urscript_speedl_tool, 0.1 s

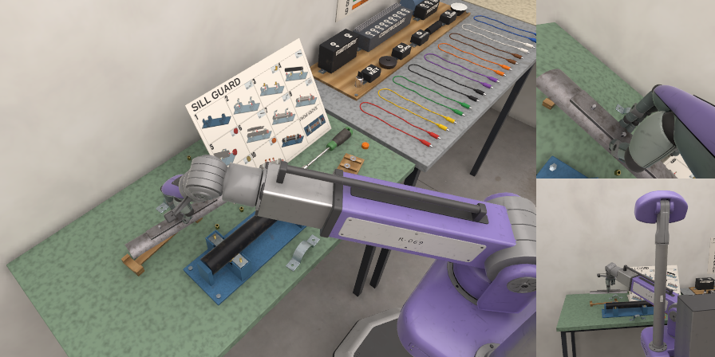R -215 786 584, -1 100 0, -71 0 70, 19, tips 18 30 122, 20 65 123, 7 63 122, -8 29 64, -16 31 56. Base. Camera 929, -2 75 66, 100 2 0

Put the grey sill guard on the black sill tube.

speedl(in_tool([-0.036, -0.141, -0.024, 0.00, 0.00, 0.00]), a=5)
rq_move(243)
set_thumb([0.000, 0.000, 0.000])
set_index([0.000, 0.000, 0.000])
set_middle([0.000, 0.000, 0.000])
set_ring([0.000, 0.000, 0.000])
set_little([0.000, 0.000, 0.000])
set_base([0.000, 0.000, 0.00])
